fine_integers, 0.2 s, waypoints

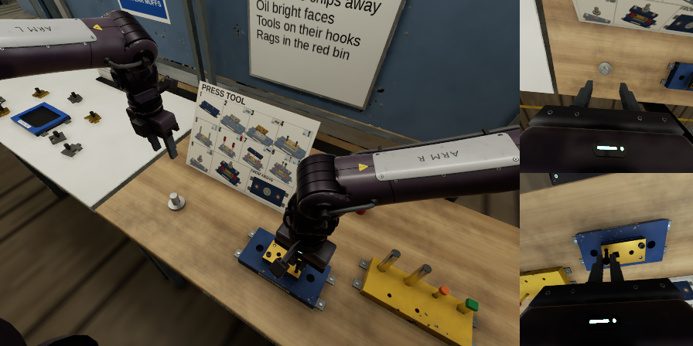R 364 -32 111, 0 0 -100, 43 90 0, 12. L 553 349 222, 0 0 -100, -34 -94 0, 49. Base. Camera 134 16 667, 65 12 -75, 18 -98 0
36376,-3152,11052,6909,30635,-69,1152,55347,34906,22229,30942,-5401,-16,4912,0,0,0

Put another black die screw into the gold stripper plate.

36306,-3190,10496,6906,30635,-65,0,55340,34910,22232,30944,-5399,-17,4912,11,-20,-2
